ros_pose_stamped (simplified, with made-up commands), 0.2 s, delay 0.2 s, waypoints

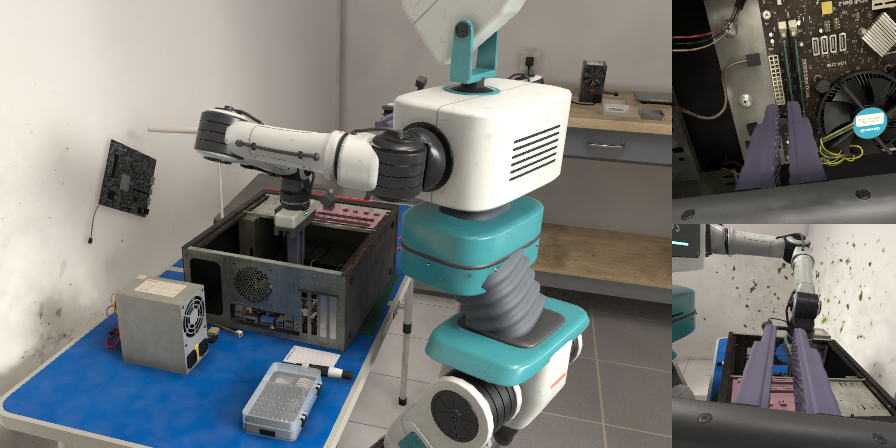R 446 -224 353, -23 97 0, 97 23 0, 16. L 428 97 65, 0 0 -100, -40 92 0, 8. Base. Camera -555 1032 739, 63 -68 -38, -73 -68 1
right_pose: {position: {x: 0.4456, y: -0.2241, z: 0.3528}, orientation: {x: -0.440, y: -0.553, z: -0.440, w: 0.554}}
right_gripper: {position: 0.0161}
left_pose: {position: {x: 0.4283, y: 0.0974, z: 0.0652}, orientation: {x: 0.203, y: -0.979, z: -0.002, w: 0.001}}
left_gripper: {position: 0.0081}
base: {forward: 0.0000, left: 0.0000, turn_left: 0.000}

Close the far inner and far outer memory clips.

right_pose: {position: {x: 0.4456, y: -0.2244, z: 0.3532}, orientation: {x: -0.438, y: -0.556, z: -0.438, w: 0.554}}
left_pose: {position: {x: 0.4279, y: 0.0983, z: 0.0732}, orientation: {x: 0.204, y: -0.979, z: -0.001, w: 0.001}}
left_gripper: {position: 0.0091}
base: {forward: -0.0001, left: 0.0000, turn_left: 0.000}
